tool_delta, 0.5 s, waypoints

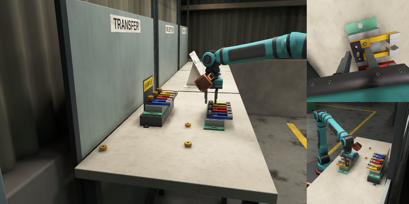R 298 341 1252, 0 100 0, 97 0 -25, 37. Base. Camera 406, 0 26 97, 100 2 0

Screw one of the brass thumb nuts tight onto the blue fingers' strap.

R500500483500500500501 B500500500
